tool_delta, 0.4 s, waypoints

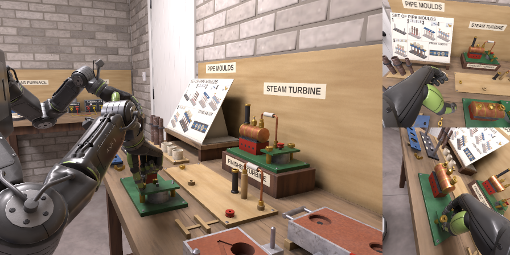R -134 278 706, 1 100 0, 34 0 94, 5, tips 8 32 124, 20 60 126, 7 44 70, -9 39 63, -21 41 57. L -222 138 1004, 45 77 -46, -71 0 -71, 62, tips 15 -8 124, 21 -85 125, 4 -86 126, -13 -86 122, -28 -88 109. Camera 1196, 0 18 98, 100 1 0

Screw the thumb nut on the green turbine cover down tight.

R499500500500500500503t508496500i495503500m500500499r500500500l500500500 L500500500t500500500i500500500m500499500r500499500l500501500
